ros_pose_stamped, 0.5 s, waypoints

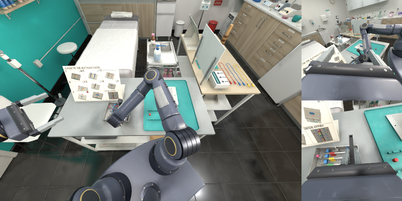R 497 -102 95, 64 -46 -62, -58 -81 0, 13. L 413 175 436, 25 -96 -16, -94 -20 -27, 110. Base. Head -32 55. Camera 34 -37 787, 49 -30 -82, -52 -85 0
right_pose: {position: {x: 0.4968, y: -0.1022, z: 0.0954}, orientation: {x: 0.856, y: -0.273, z: 0.417, w: 0.136}}
right_gripper: {position: 0.0131}
left_pose: {position: {x: 0.4130, y: 0.1747, z: 0.4360}, orientation: {x: 0.532, y: -0.544, z: 0.564, w: 0.323}}
left_gripper: {position: 0.1100}
base: {forward: 0.0000, left: 0.0000, turn_left: 0.000}
head: {pan: -0.551, tilt: 0.963}

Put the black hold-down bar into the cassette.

right_pose: {position: {x: 0.5235, y: -0.0309, z: 0.0776}, orientation: {x: 0.853, y: -0.280, z: 0.419, w: 0.134}}
right_gripper: {position: 0.0000}
left_pose: {position: {x: 0.4127, y: 0.1755, z: 0.4361}, orientation: {x: 0.531, y: -0.544, z: 0.564, w: 0.322}}
base: {forward: 0.0000, left: -0.0001, turn_left: 0.000}
